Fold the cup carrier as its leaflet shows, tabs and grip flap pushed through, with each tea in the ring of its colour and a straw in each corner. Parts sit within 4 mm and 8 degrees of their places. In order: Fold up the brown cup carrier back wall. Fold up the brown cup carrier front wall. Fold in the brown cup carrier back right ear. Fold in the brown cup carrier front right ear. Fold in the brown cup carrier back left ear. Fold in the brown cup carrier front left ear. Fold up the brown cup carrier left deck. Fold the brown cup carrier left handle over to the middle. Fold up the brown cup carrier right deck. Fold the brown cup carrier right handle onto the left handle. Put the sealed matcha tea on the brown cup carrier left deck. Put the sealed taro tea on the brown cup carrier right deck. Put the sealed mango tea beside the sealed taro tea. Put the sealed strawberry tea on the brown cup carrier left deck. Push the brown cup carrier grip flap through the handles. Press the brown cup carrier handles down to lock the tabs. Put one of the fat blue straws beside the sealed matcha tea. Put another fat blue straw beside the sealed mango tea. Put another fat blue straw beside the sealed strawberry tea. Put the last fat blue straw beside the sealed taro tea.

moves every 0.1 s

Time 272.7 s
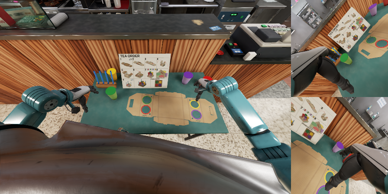C560 R580630336500600500520500598096t515488623i521606624m504606625e603592245 L424618313500600500480500402096t515512623i521394624m504394625e384583227

hold
R500491500
R500477500
R500467500
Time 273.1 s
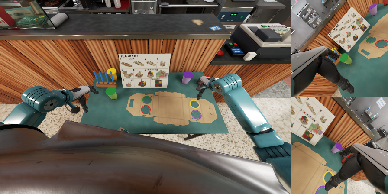C560 R580624336500600500520500598096t515488623i521606624m504606625e604591246 L424618313500600500480500402096t515512623i521394624m504394625e384583227

R500465500
R500474500
R500488500
hold
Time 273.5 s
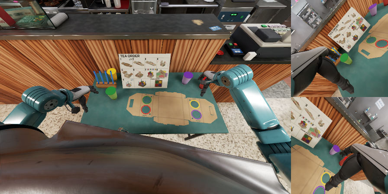C560 R580615336500600500520500598096t515488623i521606624m504606625e605588249 L424618313500600500480500402096t515512623i521394624m504394625e384583227

hold
hold
B499497502
B495488506
B489476512
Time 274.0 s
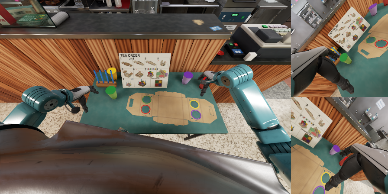C560 R580615336500600500520500598096t515488623i521606624m504606625e605588248 L424618313500600500480500402096t515512623i521394624m504394625e384583228

B484465517
B481456522
B478449526
B477444528
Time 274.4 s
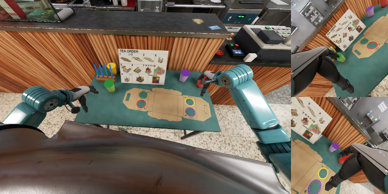C560 R580615336500600500520500598096t515488623i521606624m504606625e603588249 L424618313500600500480500402096t515512623i521394624m504394625e381583230

B476442529
B476443528
B477447527
B480453524
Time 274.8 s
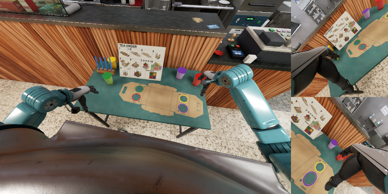C559 R580615336500600500520500598096t515488623i521606624m504606625e603588250 L424618313500600500480500402096t515512623i521394624m504394625e381583230

B483460520
B487470515
B492481510
hold
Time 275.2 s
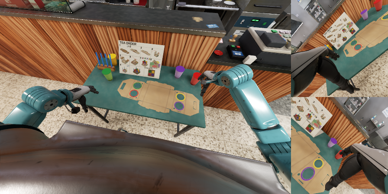C559 R580615336500600500520500598096t515488623i521606624m504606625e604588250 L424617313500600500480500402096t515512623i521394624m504394625e382583228

hold
hold
hold
hold
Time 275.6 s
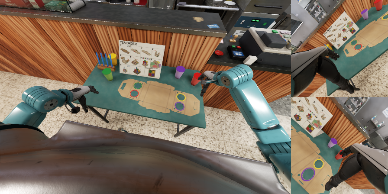C560 R580615336500600500520500598096t515488623i521606624m504606625e605588249 L424618313500600500480500402096t515512623i521394624m504394625e384583227

hold
hold
hold
R500501500 L500501500
